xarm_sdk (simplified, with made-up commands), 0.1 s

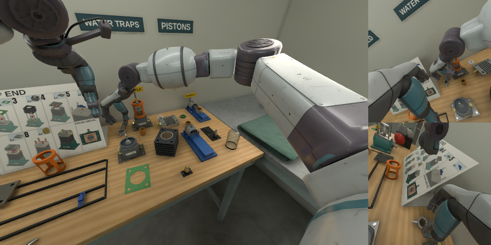R 867 -78 82, 0 1 -100, 68 74 1, 49, tips 21 23 153, 30 93 154, 6 93 155. L 718 -21 251, 0 0 -100, -100 0 0, 119, tips 22 14 152, 30 -130 154, 6 -130 154. Base. Camera 255 -50 416, 69 -48 -55, -57 -82 0
right.set_servo_cartesian([866.8, -77.9, 82.2, 179.4, -0.2, 137.5])
right.set_gripper_position(350)
right.move_thumb(21.5, 23.4, 152.9)
right.move_index(29.8, 92.8, 154.4)
right.move_middle(5.9, 92.8, 154.6)
left.set_servo_cartesian([717.6, -20.9, 250.8, 180.0, 0.0, -90.0])
left.set_gripper_position(850)
left.move_thumb(21.5, 13.5, 151.9)
left.move_index(29.9, -129.7, 153.6)
left.move_middle(5.8, -130.2, 154.5)
base.move(0.0, 0.0, 0.0)

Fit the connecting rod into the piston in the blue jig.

right.set_servo_cartesian([868.7, -75.4, 53.8, 180.0, -0.2, 139.9])
right.move_thumb(21.1, 22.4, 153.0)
right.move_index(29.8, 92.9, 154.4)
right.move_middle(5.9, 92.8, 154.1)
left.set_servo_cartesian([717.0, -21.4, 251.1, 180.0, 0.0, -90.0])
base.move(0.0, 0.1, 0.0)
